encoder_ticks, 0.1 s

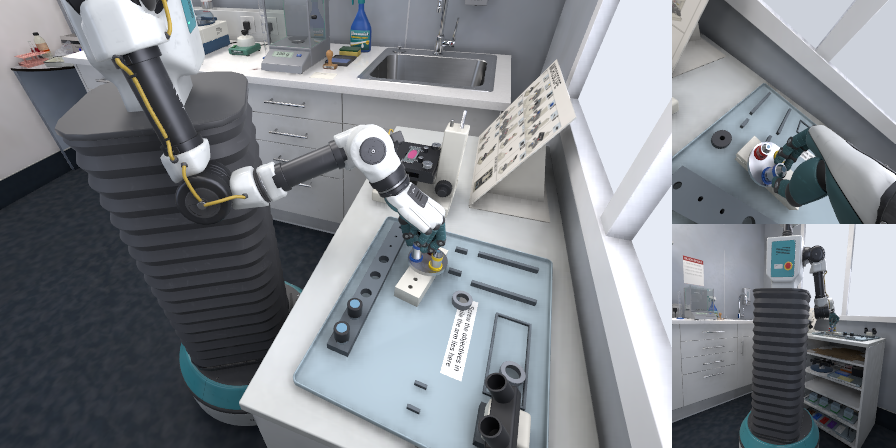R joints 4 9 103 -12 -77 36, 454 -333 906, 0 1 -100, 82 -57 0, 13, tips 15 32 124, 24 61 125, 7 60 125, -10 41 56, -22 41 51. Torso joints 449. Base. Camera 224 -801 1382, 11 76 -65, 99 -16 -3
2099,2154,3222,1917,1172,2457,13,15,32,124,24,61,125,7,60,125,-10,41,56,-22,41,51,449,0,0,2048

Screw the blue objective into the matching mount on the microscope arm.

2170,2071,3117,1701,1064,2728,0,17,43,121,23,54,124,6,55,122,-11,43,55,-22,42,51,449,0,0,2048
